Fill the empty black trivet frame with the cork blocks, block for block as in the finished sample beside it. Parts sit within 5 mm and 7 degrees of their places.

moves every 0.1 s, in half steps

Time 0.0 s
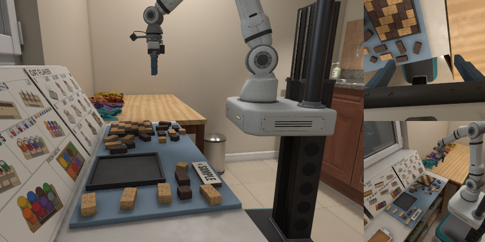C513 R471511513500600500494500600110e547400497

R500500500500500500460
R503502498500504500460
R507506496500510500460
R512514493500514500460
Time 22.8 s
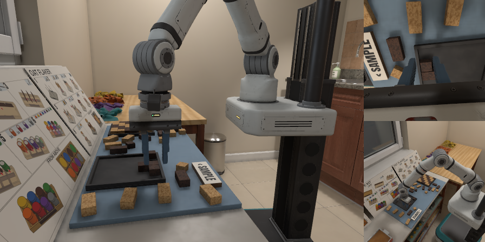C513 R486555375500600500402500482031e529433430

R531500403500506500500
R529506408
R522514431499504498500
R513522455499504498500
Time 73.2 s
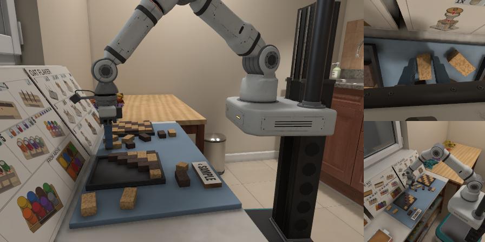C513 R442564430500600500465500594031e503439457

hold
hold
hold
hold
hold
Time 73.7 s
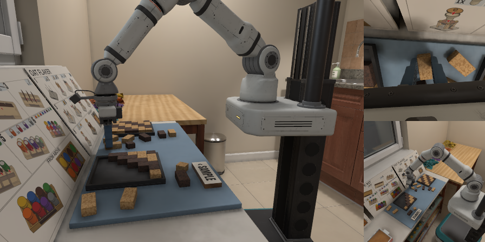C513 R442564430500600500465500594024e503439457

R502486499
R502460499
R502446496500494500500
R507452489500482500500
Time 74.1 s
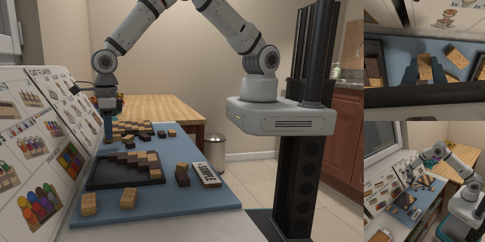C513 R443556430499600500462500592024e505435458

R512468477500472500500
R518478464500464500500
R520486456500462500500
R521494453500462500500
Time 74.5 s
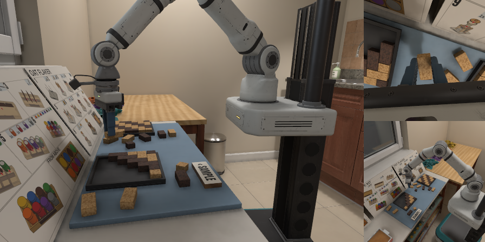C513 R446552422499600500440499580024e509432455

R523498452500462500500
R524500453500460500500
R524500453500460500500
R522500455499462498500
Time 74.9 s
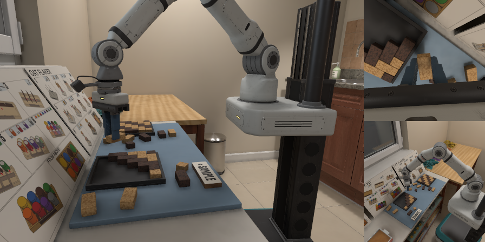C513 R451552413499600500420499561024e512433450

R521498453499462498500
R523498452500462500500
R523500452500460500500
R524500453500460500500
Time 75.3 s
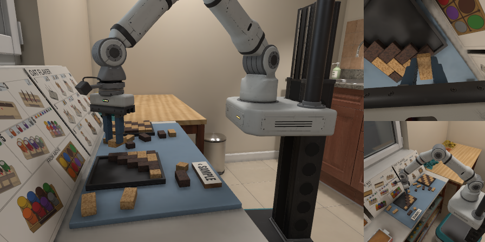C513 R455552403500600500407500536024e514434445

R522500455500462500500
R524500453498462501500
R524500453498462501500
R524500453500462500500
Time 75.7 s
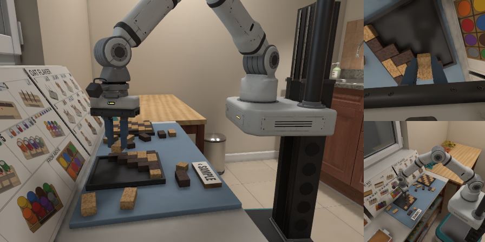C513 R460552393499600500401499510024e516435440

R520504456500462500500
R517510462499460498500
R513516471499466498500
R510522482500474500500
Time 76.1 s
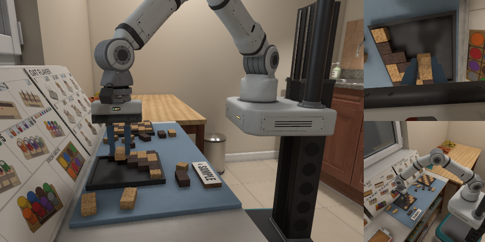C513 R463555386500600500401500485024e518438436

R506520490500484500500
hold
hold
hold
R498506501
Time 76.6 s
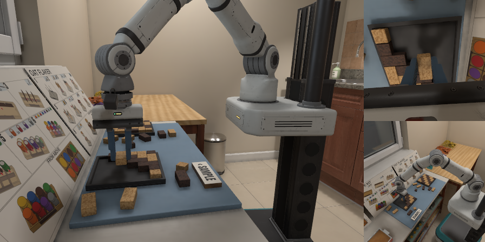C513 R464557385500600500402500480024e517440435

R498514501500502500500
R499522503
R501524502
R502522503
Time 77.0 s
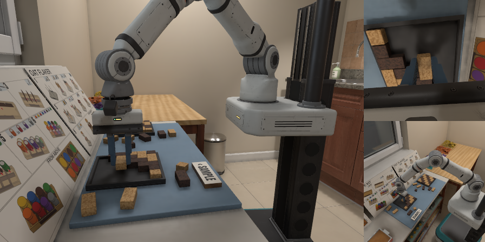C513 R463560386500600500402500481024e516442434

R501514502
R500506500
R500502500
hold
hold
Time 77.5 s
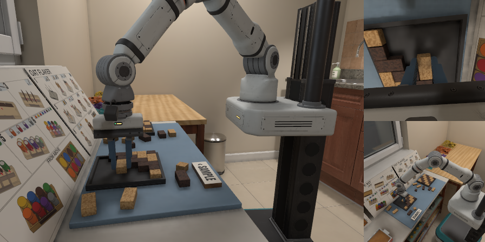C513 R464562386500600500402500481024e516443433

R500500500500502500510
R500500500500502500507
R500500500500500500500
hold
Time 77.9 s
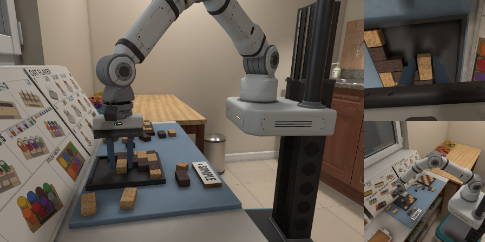C513 R463562386500600500402500481031e516443433

R500488500
R500466500
R504456491500502500500
R510464473500504500500
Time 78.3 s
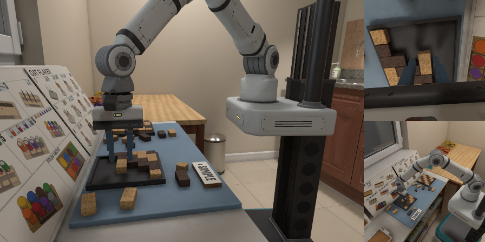C513 R464556385500600500402500482031e517440434

R520480447500506500500
R528488421500508500500
R532492404500510500500
R535496398500510500500
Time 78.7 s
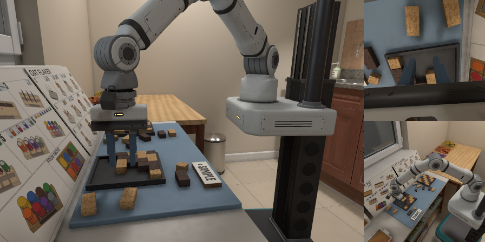C513 R469554368500600500401500488031e521443428

R532506404500510500500
R528512418498510501500
R522520438498508501500
R515526459498506501500
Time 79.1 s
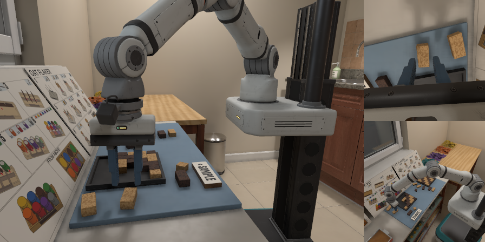C513 R475557353499600500400499494031e524452419

R507524477500504500500
hold
hold
hold
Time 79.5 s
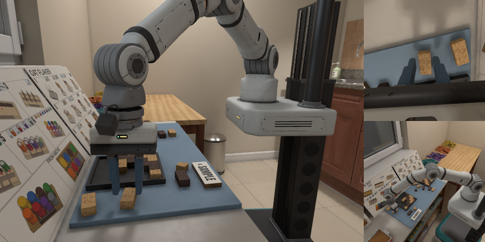C513 R475559351499600500400499495031e524456417

R500500500
R500502500
R500512500
R498522501
R498524501
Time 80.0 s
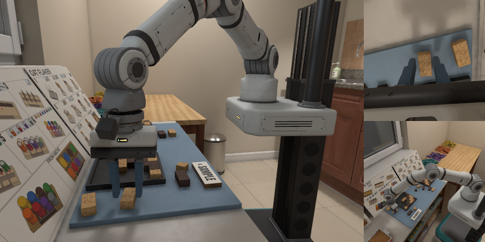C513 R475562351500600500400500495031e524457416

R500516500
R500506500
R500502500
hold
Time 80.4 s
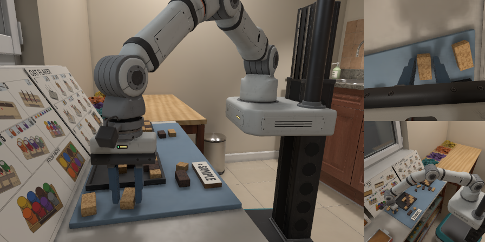C513 R475564351499600500400499495031e524458416

hold
R500500500500500500469
hold
hold
hold
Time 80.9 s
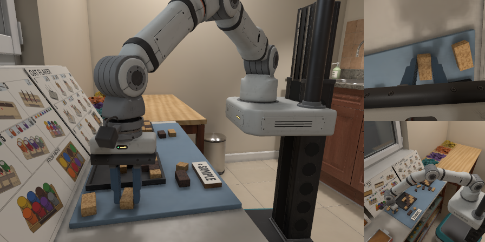C513 R475564351499600500400499495025e523459416

hold
hold
R502494499
R502472499
R501450502
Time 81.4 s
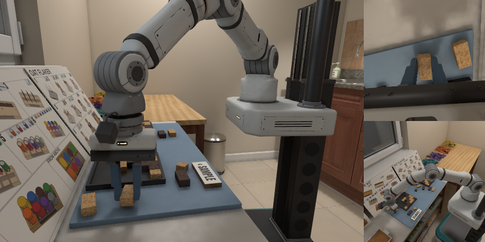C513 R475561351499600500400499495024e524457416

R498446515500496500500
R495460535500494500500
R492474558500492500500
R491482575500490500500
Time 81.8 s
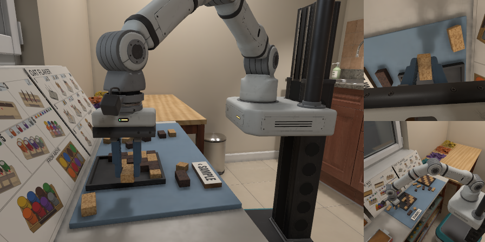C513 R474553359499600499400499491024e525448421

R490492585502490499500
R490500585502490499500
R491506575500490500500
R493512562500490500500
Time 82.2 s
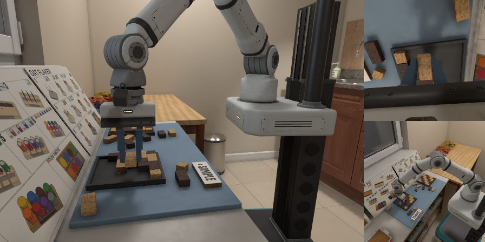C513 R472553376500600499401499483024e523439430

R495520543500492500500
R496522525502494499500
R498514513
R500506504
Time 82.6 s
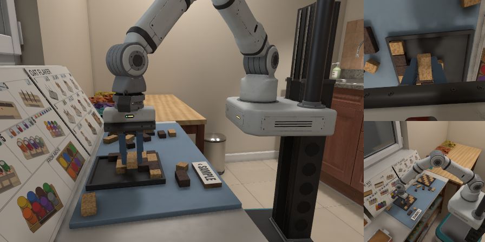C513 R471557381500600500402500480024e521438432

hold
hold
R500504500
R500512500
R500522500
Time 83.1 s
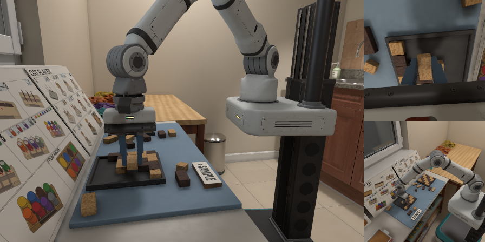C513 R471558381500600500402500480024e521439431

R500526500
R499522503
R499514503498498501500
hold
